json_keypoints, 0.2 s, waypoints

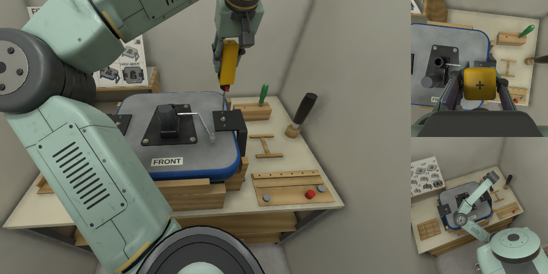R 693 -95 1136, 41 4 -91, 10 -100 0, 41. Base. Head -4 47. Camera 236 -6 1328, 68 -5 -73, -7 -100 0
{"arm": {"points": [644.5, -99.9, 1245.9, 690.2, -64.8, 1136.2, 696.2, -125.8, 1136.4]}, "base": [0.0, 0.0, 0.000], "head": [-0.069, 0.820]}

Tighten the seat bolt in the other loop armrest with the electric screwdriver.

{"arm": {"points": [644.4, -104.4, 1245.0, 690.7, -74.4, 1135.3, 695.5, -126.0, 1135.5]}}
